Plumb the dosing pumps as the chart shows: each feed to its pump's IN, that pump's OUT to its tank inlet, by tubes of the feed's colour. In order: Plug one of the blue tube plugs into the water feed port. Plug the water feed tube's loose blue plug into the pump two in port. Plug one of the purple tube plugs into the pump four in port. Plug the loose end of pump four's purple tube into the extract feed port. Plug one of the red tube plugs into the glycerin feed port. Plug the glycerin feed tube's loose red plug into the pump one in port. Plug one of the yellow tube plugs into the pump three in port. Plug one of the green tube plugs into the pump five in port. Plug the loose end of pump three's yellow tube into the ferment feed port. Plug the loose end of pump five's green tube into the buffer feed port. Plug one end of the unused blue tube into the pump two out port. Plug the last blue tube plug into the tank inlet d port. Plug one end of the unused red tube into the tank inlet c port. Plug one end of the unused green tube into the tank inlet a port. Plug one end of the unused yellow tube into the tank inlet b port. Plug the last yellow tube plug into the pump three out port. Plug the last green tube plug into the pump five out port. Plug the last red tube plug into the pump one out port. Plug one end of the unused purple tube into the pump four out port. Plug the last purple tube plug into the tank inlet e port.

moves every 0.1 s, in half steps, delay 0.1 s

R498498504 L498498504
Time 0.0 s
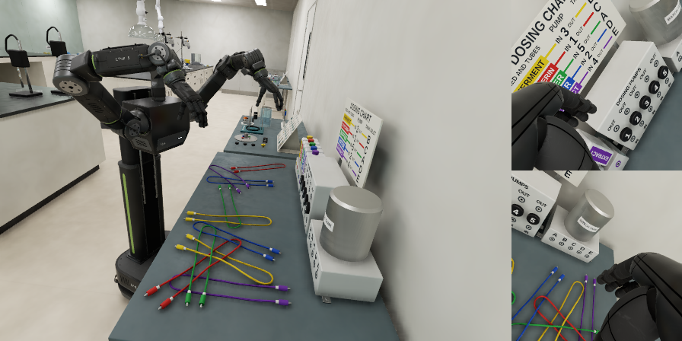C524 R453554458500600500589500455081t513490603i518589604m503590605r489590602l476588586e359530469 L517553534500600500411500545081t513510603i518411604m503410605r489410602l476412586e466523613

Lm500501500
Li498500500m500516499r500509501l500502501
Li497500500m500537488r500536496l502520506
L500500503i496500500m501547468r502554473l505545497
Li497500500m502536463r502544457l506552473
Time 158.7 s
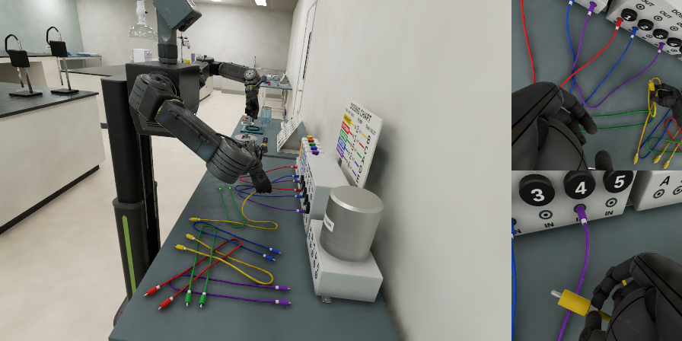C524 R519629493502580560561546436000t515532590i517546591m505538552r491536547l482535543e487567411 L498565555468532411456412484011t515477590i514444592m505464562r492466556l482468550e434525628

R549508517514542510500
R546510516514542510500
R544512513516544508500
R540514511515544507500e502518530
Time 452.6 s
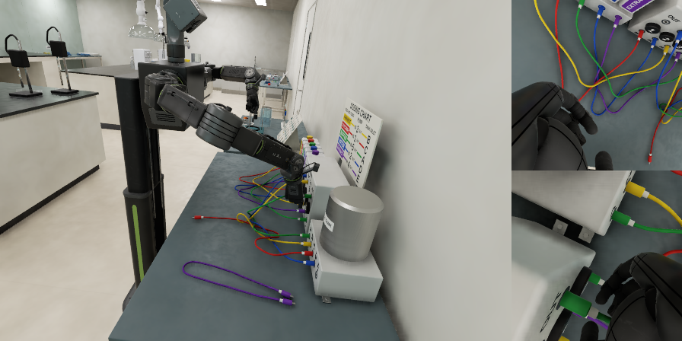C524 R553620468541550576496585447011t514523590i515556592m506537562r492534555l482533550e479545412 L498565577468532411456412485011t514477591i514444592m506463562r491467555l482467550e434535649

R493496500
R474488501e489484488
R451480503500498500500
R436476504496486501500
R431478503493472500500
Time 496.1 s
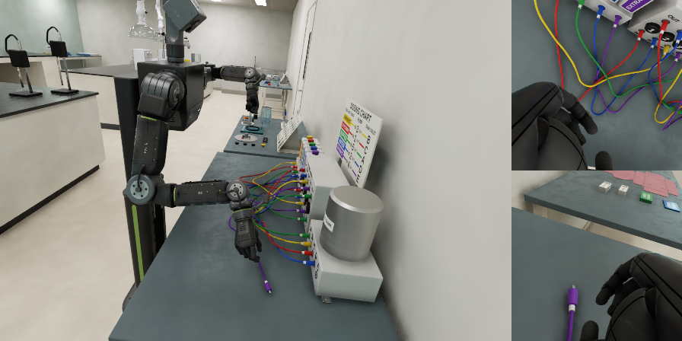C524 R513639404546589495482504402010t515523590i514556592m506537562r491534555l482532550e423609442 L498565577468532411456412484011t514477591i514444592m506463562r491467555l482467550e434534649

R503516500497546502500e585512616
R504514499497546502500e586500596
R506512498497546502500e585490582
R506512498497546502500e586482569
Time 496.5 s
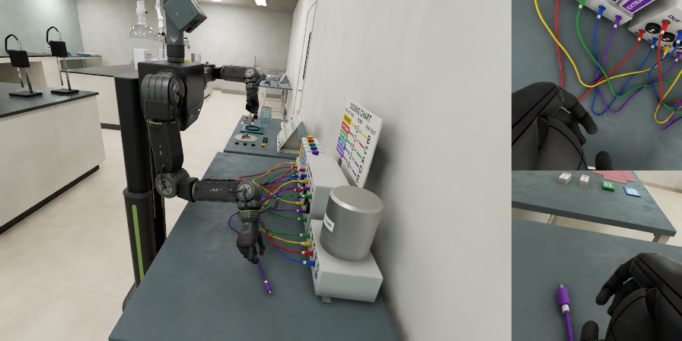C524 R514641404542589482456503410010t515523590i514556592m506537562r491534555l482532550e437612463 L498565577468532411456412485011t514477591i514444592m506463562r491467555l482467550e434534649

R508514497497546502500e585476557
R508514497498546501500e585470547
R509516496498546501500e583466534
R509518496498538501500e570468519
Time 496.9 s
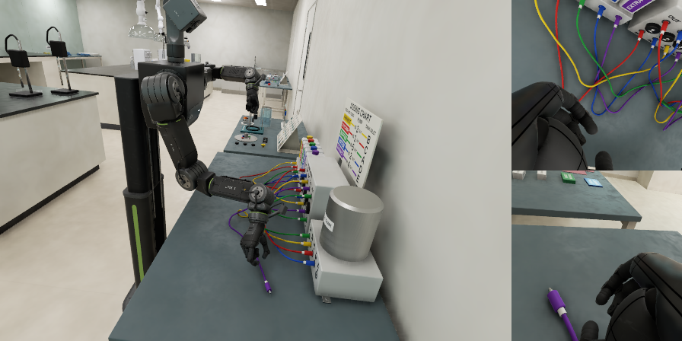C524 R515644403535589471434501425010t515523590i514556592m506537562r491534555l482532550e451609474 L498565577468532411456412485011t514477591i514444592m506463562r491467555l482467550e434534649

R509518496498526501500e552476504
R508512497498514501500
hold
hold
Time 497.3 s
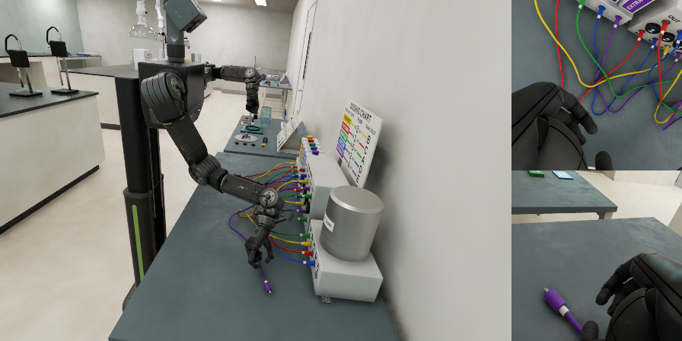C524 R517647403528589464421500438010t515523590i514556592m506537562r491534555l482532550e461605476 L498565577468532411456412485011t514477591i514444592m506463562r491467555l482467550e434534649

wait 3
R498500497
hold
R497500495
hold
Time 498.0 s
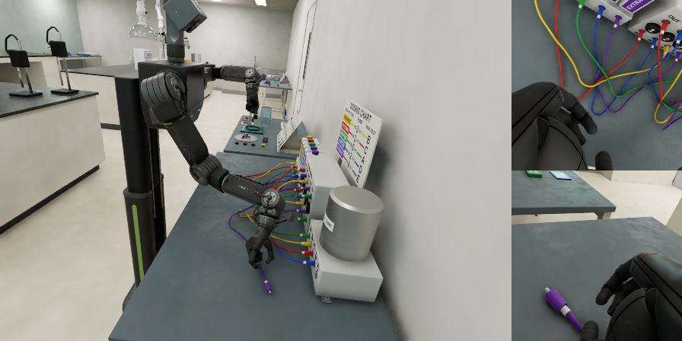C524 R517647403528589464421500439010t515523590i514556592m506537562r491534555l482532550e461604476 L498565577468532411456412485011t514477591i514444592m506463562r491467555l482467550e434534649

hold
hold
R502508489500510500500
R505516479500520500500e540480481
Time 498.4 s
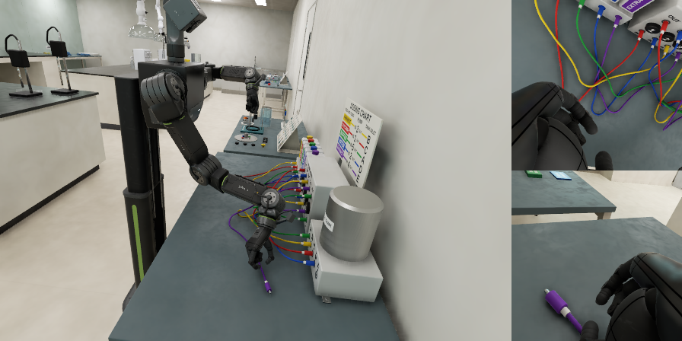C524 R517647402528589464421500439010t515523590i514556592m506537562r491534555l482532550e461604476 L498565577468532411456412485011t514477591i514444592m506463562r491467555l482467550e434534649

R509522471503530500500e562466473
R511524470503534500500e570458467
R510526473503532500500e563460460
R508526477500526500500e547466456
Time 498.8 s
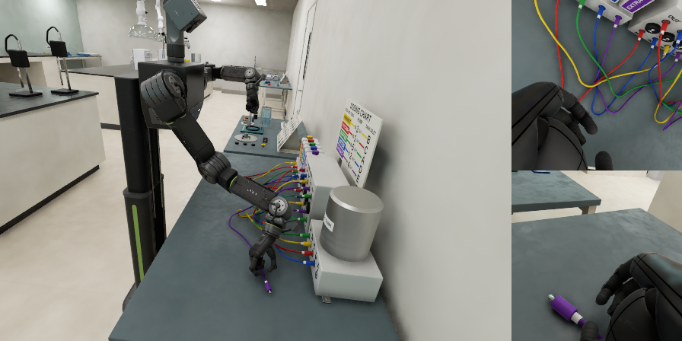C524 R519651398521589460411500453010t515523590i514556592m506537562r491534555l482532550e469600472 L498565577468532411456412485011t514477591i514444592m506463562r491467555l482467550e434534649

R504526482500516500500e528478460
R500524490t500502500i500497500e510490469
R499518496t500501500i501498499e502498479
R497514500t500505499i501494498m500500498r500500499l500501499e498500487
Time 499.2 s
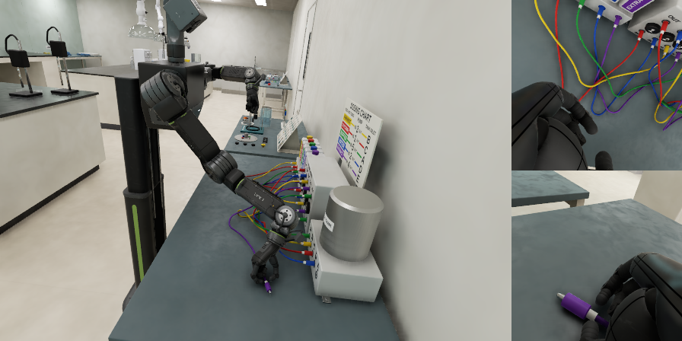C524 R520655395517589458408500462009t515524590i514555592m506537562r491534555l482532550e475596465 L498565577468532411456412485011t514477591i514444592m506463562r491467555l482467550e434534649

Rt499500500i500499500m499500500r500500501l501500500
Rt500504499i500496499m500500499r500500499l500500499
Rt500499501i500502501m500500501r500500501l500500501
Rt500500501i500498501
Rt500503501i500496501
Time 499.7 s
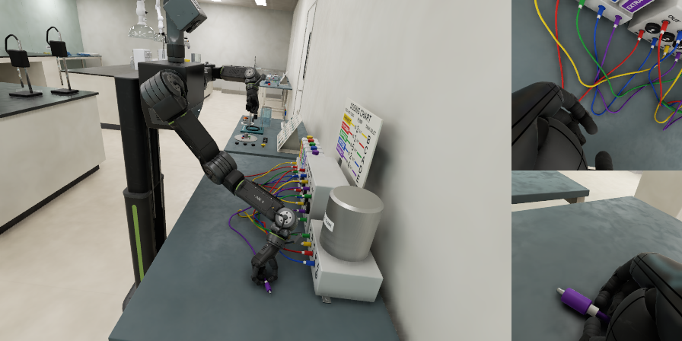C524 R520657395517589459408500462005t514527590i515552591m505536562r491534555l482533550e475596464 L498565577468532411456412485011t514477591i514444592m506463562r491467555l482467550e434534649

R499500498t500504500
Rt500504500i501495500
Rt500504500i501495500
Ri501495500
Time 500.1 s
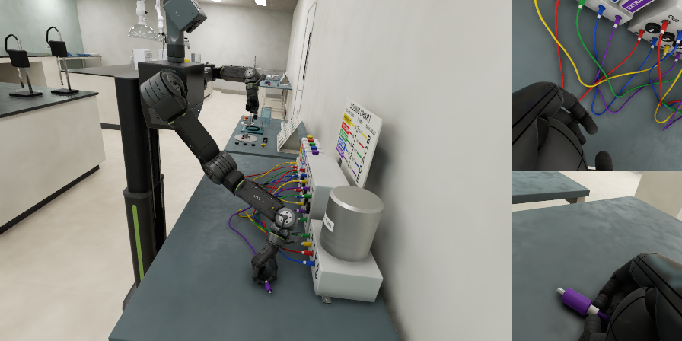C524 R520657395517589459408500462000t515530591i516547592m505536562r491534556l482533550e475596464 L498565577468532411456412485011t514477591i514444592m506463562r491467555l482467550e434534649

Rt500503500i501495499
Rt500504499i501494498
Rt500502498i500496498
Rt501507496i501492495m500500498r500500498l501500498
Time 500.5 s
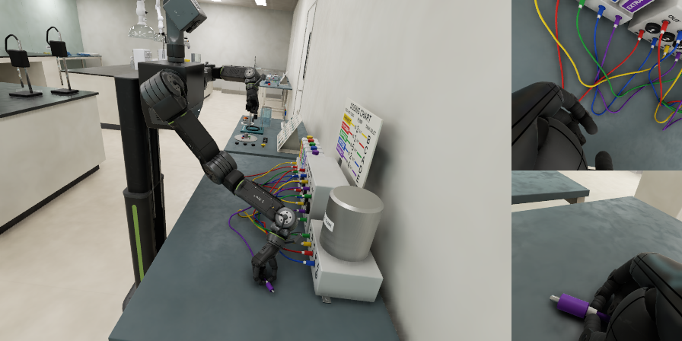C524 R520657395517589459408500462000t515530591i516545593m505536562r491534556l482533550e475596464 L498565577468532411456412485011t514477591i514444592m506463562r491467555l482467550e434534649

Rt501512493i502488492m500500497
Rt501513493i502488492r500500497
Rt501511494i502490493m500500497l501500498
Rt500507497i501493496m500500497r500500498
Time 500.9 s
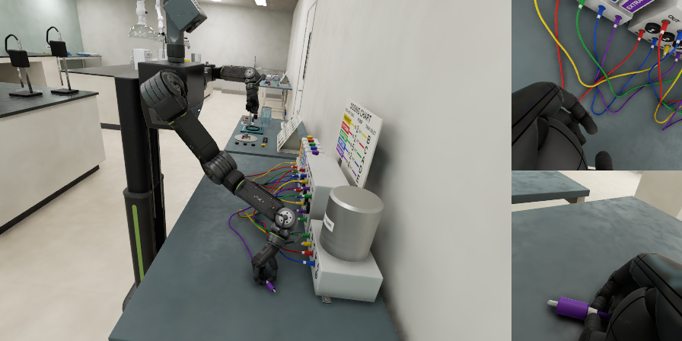C524 R520657395517589459408500462000t515531590i516544592m505537559r491534553l482533548e475596464 L498565577468532411456412485011t514477591i514444592m506463562r491467555l482467550e434534649

Rt500506497i501494496r500500498l500500498
Rm500500497r500500498l500500498
Rr500500498
R499492498m500500498r500500498l500500498
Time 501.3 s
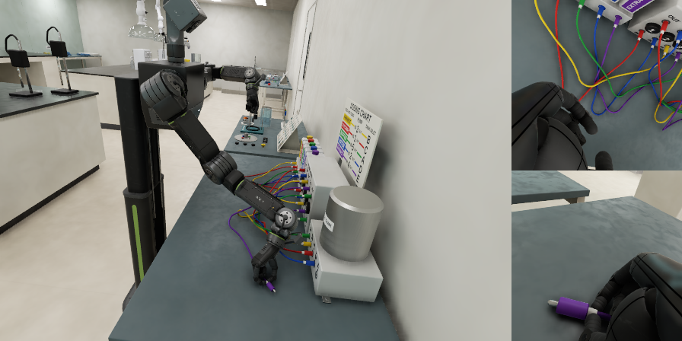C524 R520657395517589459408500462000t515530590i516544592m505537556r492534551l482533546e475596464 L498565577468532411456412485011t514477591i514444592m506463562r491467555l482467550e434534649

R497484500i501494497m500500498r500500498
R497470500r500501498l500501498e507496520
R497460500m500501498r500501498e511492529
R499450498e516486533
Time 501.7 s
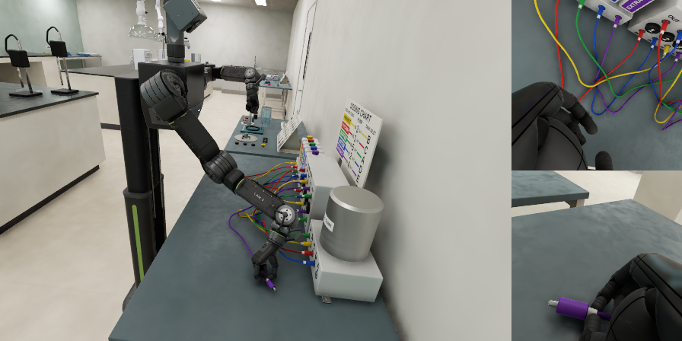C524 R520654395517589459408500462000t515530590i516544592m506537554r492534549l482534544e475596465 L498565577468532411456412485011t514477591i514444592m506463562r491467555l482467550e434534649

R497448500r500501499l500501499e516486533
R496462498e513488522
R498480497e507494510
Rr500501499e503498500
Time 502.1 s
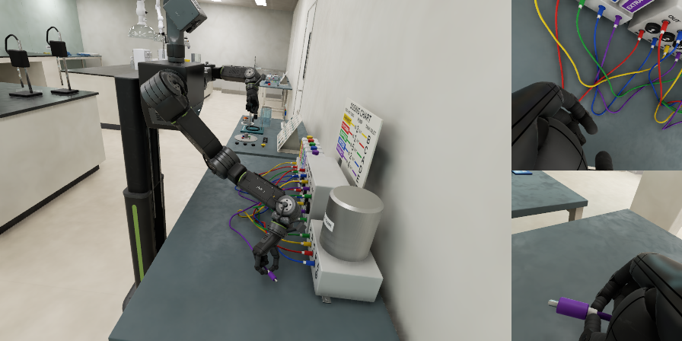C524 R520646395517589459408500462000t515530591i516544592m506538553r492535548l482535543e478594471 L498565577468532411456412485011t514477591i514444592m506463562r491467555l482467550e434534649

R499498498
hold
hold
R497498492500492497500
R497498482504484495500e478518493
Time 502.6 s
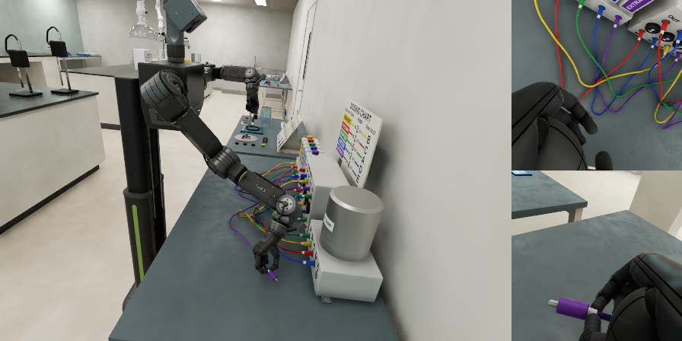C524 R520646395517589459408500462000t515530591i516544592m506538553r492536547l482535543e478594471 L498565577468532411456412485011t514477591i514444592m506463562r491467555l482467550e434535649

R499500474506472491500e466528490
R502500472507464490500e458532486
R504500475507458490500t500507497i501493496e455532485
R508500480509458491500e456532483
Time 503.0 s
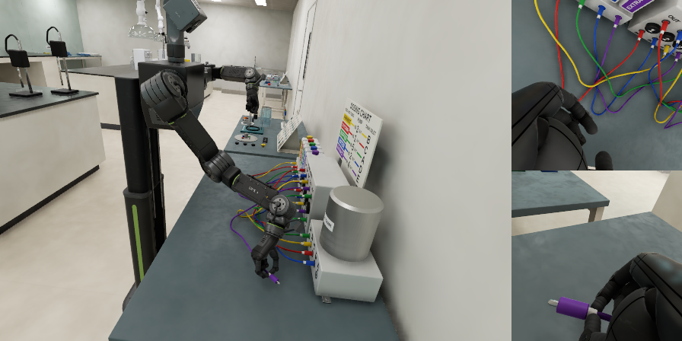C524 R520646392528590465415506447000t515530591i516544592m506538552r492536547l482535543e473597470 L498565577468532411456412485011t514477591i514444592m506463562r491467555l482467550e434534649

R512500486509456491500e455530478
R516500491509456491500e455528475
R517500496508456494500t501508496i502492495e456524473
R517500500508456494500t501509495i502491494e458522469
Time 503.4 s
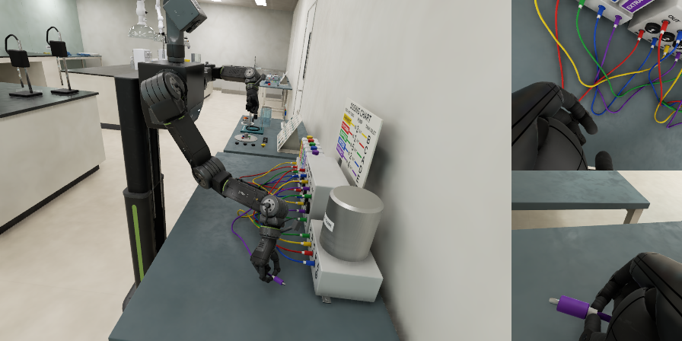C524 R523646390539590478432512428000t515530591i516544592m506538552r492536547l482535543e465603467 L498565577468532411456412485011t514477591i514444592m506463562r491467555l482467550e434534649

R520500503508454494500t501511495i502490494
R522500507509454496500t501512494i502489493
R526502509508454497500t501513493i502488492
R529502509506456498500t501511494i502490493
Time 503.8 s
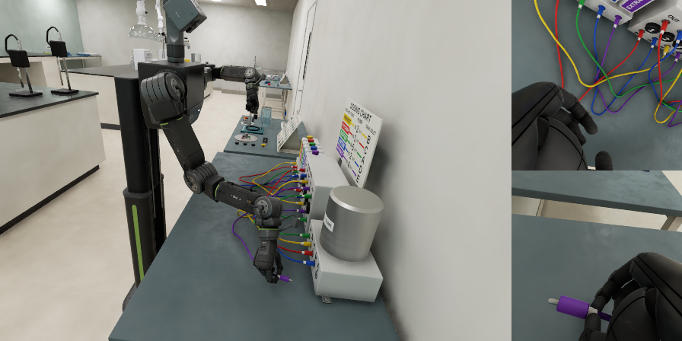C524 R527646391545589494454517413000t515531590i516544592m506538552r492536547l482535543e459606462 L498565577468532411456412485011t514477591i514444592m506463562r491467555l482467550e434535649

R534502513505456497500t500510495i501491494
R538502515503456498500t501511494i502490493
R541502513503460498500t501512494i502489493
R539502509503468500500t501512493i502488492
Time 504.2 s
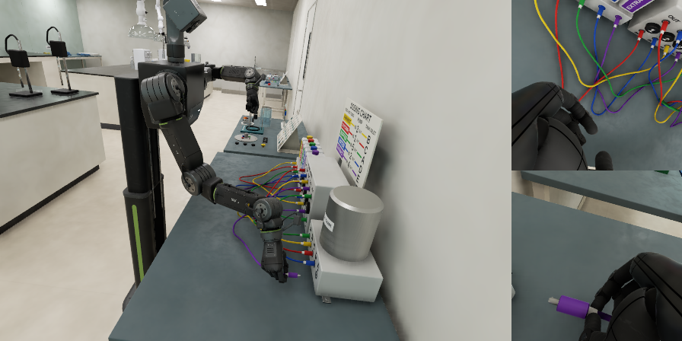C524 R534647394545589508478520405000t515531590i516544592m506538552r492536547l482535543e458606459 L498565577468532411456412485011t514477591i514444592m506463562r491467555l482467550e434535649

R535502507502476499500e509492474
R528502505502484499500t501511495i502490494e506492474
R517502503502490499500t500507497i501493496
Rt500506498i501494497
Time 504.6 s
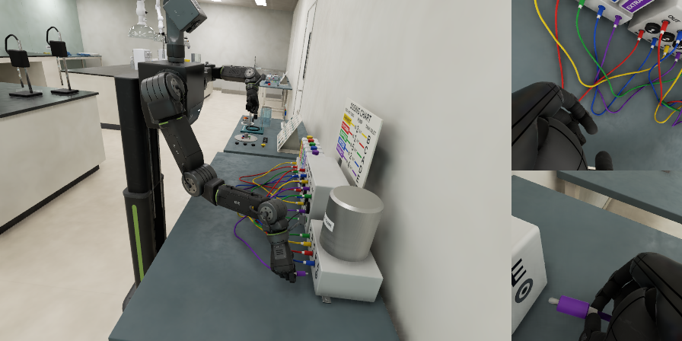C524 R540647396543589515491521403000t515531590i516544592m506538552r492536547l482535543e459605455 L498565577468532411456412485011t514477591i514444592m506463562r491467555l482467550e434534649

Rt500506497
R497498500
hold
hold
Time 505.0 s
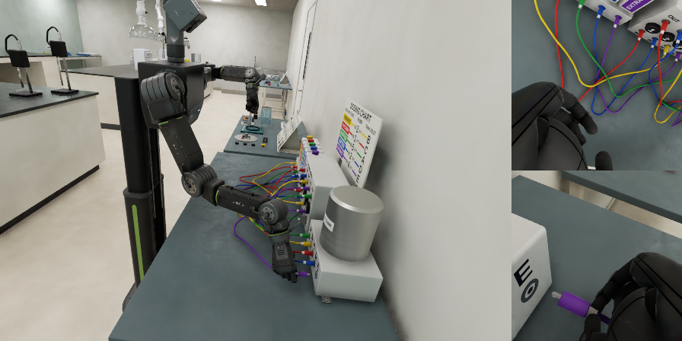C524 R540647396543589516493521403000t515530591i516544592m506538552r492536547l482535543e459604454 L498565577468532411456412485011t514477591i514444592m506463562r491467555l482467550e434534649

hold
R506500501499498506500
R514498502501498512500
R518496504500498514500
R515496504501498512500
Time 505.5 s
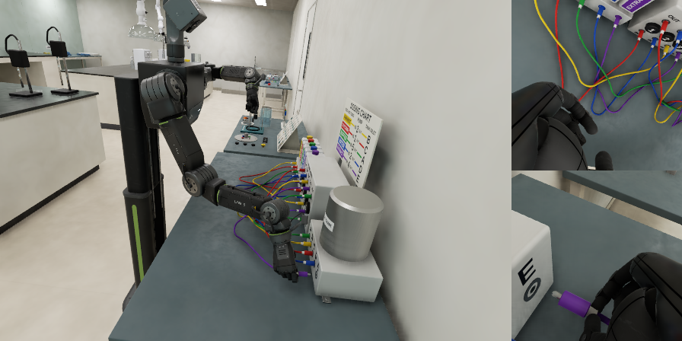C524 R541647396541590516493521402000t515530591i516544592m506538552r492536547l482535543e461604453 L498565577468532411456412485011t514477591i514444592m506463562r491467555l482467550e434534649

R508498501500498507500
hold
hold
hold
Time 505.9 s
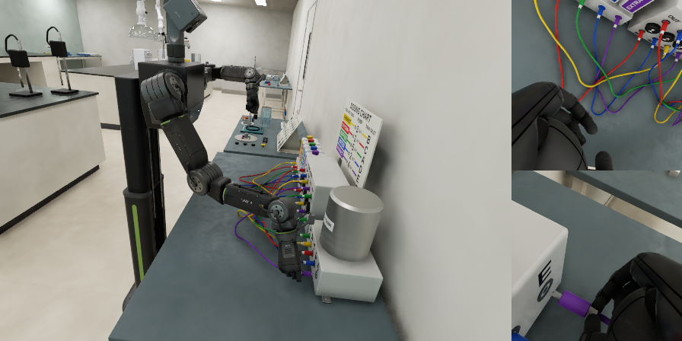C524 R543647397536592517492521402000t515530591i516544592m506538552r492536547l482535543e464602452 L498565577468532411456412485011t514477591i514444592m506463562r491467555l482467550e434534649

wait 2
R500500500
R502500499
R504500499
R506500498
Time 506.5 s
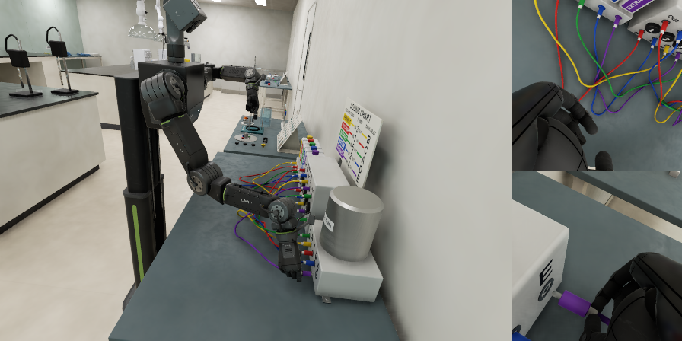C524 R544647397535592517492521402000t515530591i516544592m506538552r492536547l482535543e464601452 L498565577468532411456412485011t514477591i514444592m506463562r491467555l482467550e434534649

R509500499499502496500
R512498499500502493500
R514498500500502490500
R517498500500502490500
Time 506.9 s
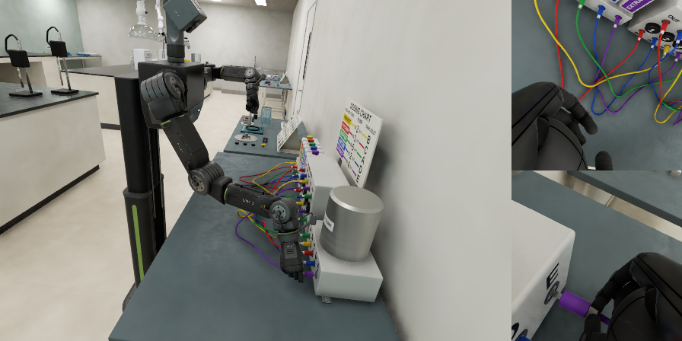C524 R545647397537591516492521402000t515530591i516544592m506538552r492536547l482535543e465601452 L498565577468532411456412485011t514477591i514444592m506463562r491467555l482467550e434534649

R517498500t501508496i502493495
R520498500t501509496i502491495
R523500501t501510495i501490494
R528500505t500511495
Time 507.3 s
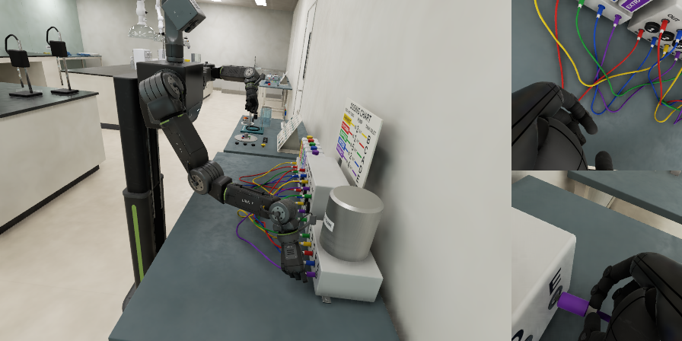C524 R546647396541590516492521403000t516531590i519544591m506538552r492536547l482535543e466600452 L497565577468532411455412485011t514477591i514444592m506463562r491467555l482467550e434534649

R527498503t502512494i502489493
R528496502i503488493
hold
R522498499
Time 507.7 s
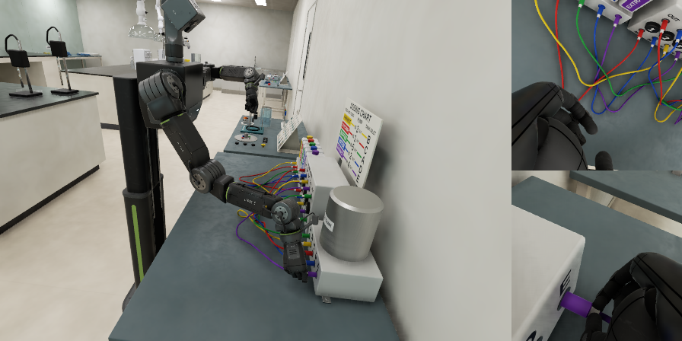C524 R548647397541590516492521403000t514531590i516544591m506538552r492536547l482535543e468599452 L497565577468532411455412485011t514477591i514444592m506463562r491467555l482467550e434534649

hold
hold
R513498498
R504498499e489504491
R499500498e484508487
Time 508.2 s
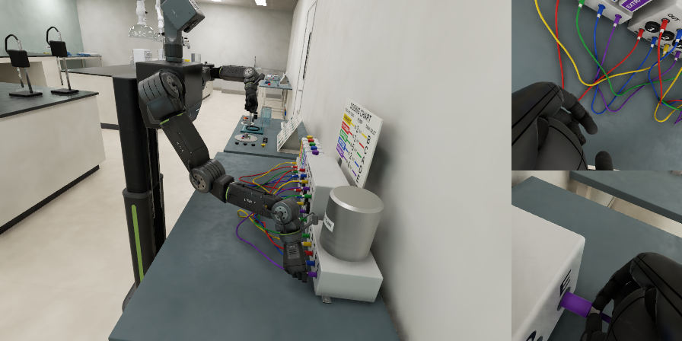C524 R548647397541590516492521403000t514531590i516544591m506538552r492536547l482535543e468599452 L497565577468532411455412485011t514477591i514444592m506463562r491467555l482467550e434534649

R497500500e482508486
R497500500t501507496i501493496m500500502r500499501l500500501e488504487
Rt501499499i500503499m500499506r500498505l500499503e491500487
Rt500493500i499511500m500500506l501498506
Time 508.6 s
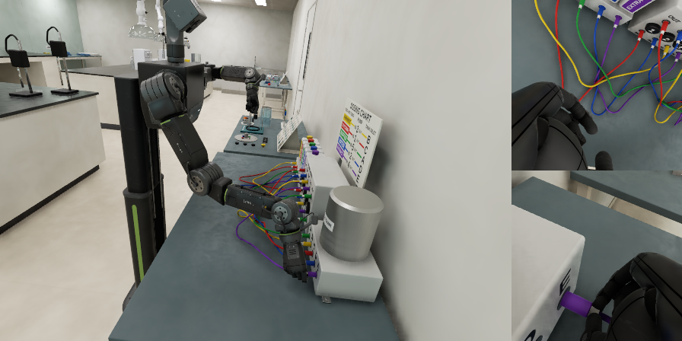C524 R548647397541590516492521403000t514531590i516544592m506538553r492536547l482535543e465601450 L498565577468532411456412484011t514477591i514444592m506463562r491467555l482467550e434535649

Rt500491500i499512500m500499507l500499504
Rt500492501r500500502
Rt500497500i499503500m500500504r500500502l500500501
hold
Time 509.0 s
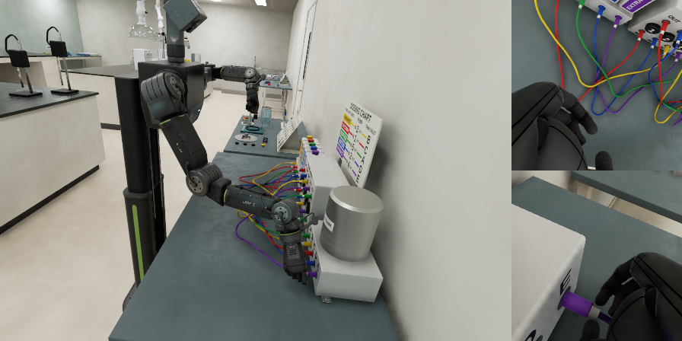C524 R548647397541590516492521403010t514523590i515556591m506536561r492534552l482533548e464601449 L498565577468532411456412485011t514477591i514444592m506463562r491467555l482467550e434534649

Rr500500502l501500501
Rl500500501
R492498499r500500502l500500501e490502490
R476488500l500500501e470512485
R454474501e450524489
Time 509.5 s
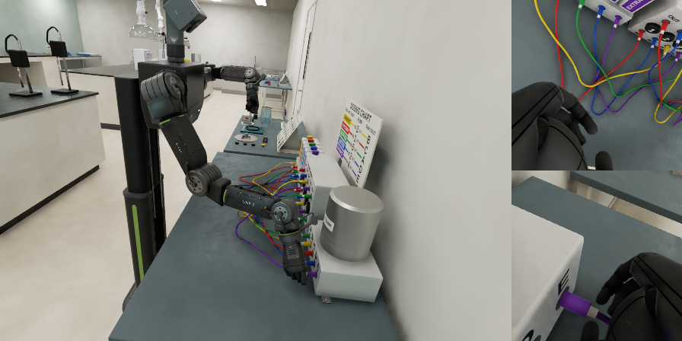C524 R548647397541590516492521403011t514523590i514556591m506537563r492534555l482533549e464601448 L498565577468532411456412485011t514477591i514444592m506463562r491467555l482467550e434534649

R427454501500496500500e430532495
R407440497500490500500
R397432493500478497500
R397430490500466497500
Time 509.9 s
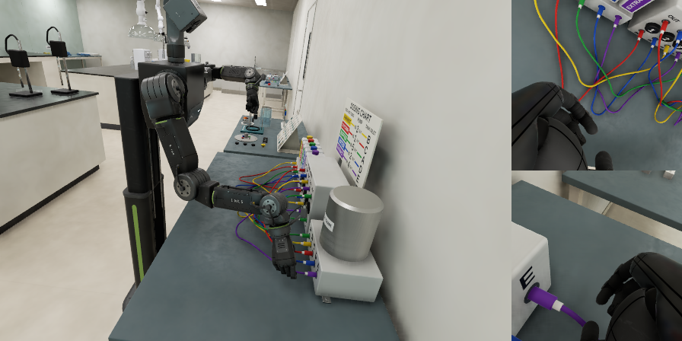C524 R537641397541590517494521402011t514523590i514556591m506537563r492534555l482533550e453606447 L498565577468532411456412485011t514477591i514444592m506463562r491467555l482467550e434535649

R403432488501458494500
R406432486501454494500e381488423
R408432485501454494500e365462390
R406430486502454496500e356436374
